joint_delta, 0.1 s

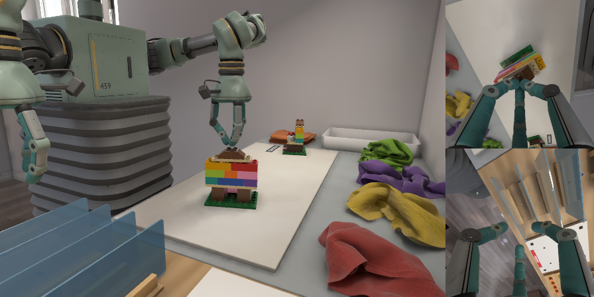R joints 130 83 -123 130 -119 113 -116, 322 -400 190, 0 0 -100, 58 -82 0, 47, tips 0 -32 147, 28 16 147, -27 16 146. L joints 103 13 -102 97 -108 95 -110, 466 -2 174, 0 0 -100, -96 -29 0, 3, tips 0 9 147, 8 -4 147, -9 -5 147. Torso joints 358. Base. Camera 758 -608 317, -45 86 -24, 89 46 0

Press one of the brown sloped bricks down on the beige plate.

R500500500500500500500501t500500500i500500500m500500500 L498499499500498498502497t500496499i495503498m505503498 B500500500
